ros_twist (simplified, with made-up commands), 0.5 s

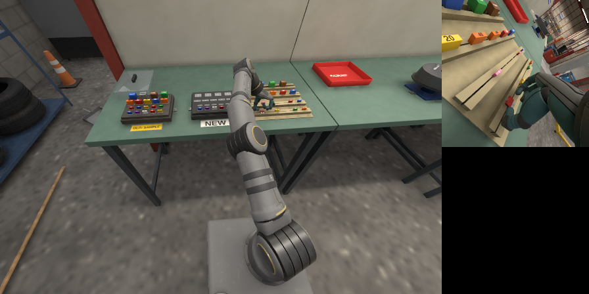R 590 -85 21, -12 0 -99, 0 -100 0, 18, tips 14 17 91, 14 60 91, 6 37 62. Base. Camera 16 153 505, 62 -5 -78, -8 -100 0

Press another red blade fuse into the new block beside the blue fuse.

twist: {linear: {x: 0.000, y: 0.000, z: -0.007}, angular: {x: 0.00, y: 0.00, z: 0.00}}
gripper: {position: 0.019}
thumb: {thumb_x: 0.000, thumb_y: 0.000, thumb_z: 0.000}
index: {index_x: 0.000, index_y: 0.000, index_z: 0.000}
middle: {middle_x: 0.000, middle_y: 0.000, middle_z: 0.000}
cmd_vel: {linear: {x: 0.000, y: 0.000}, angular: {z: 0.000}}
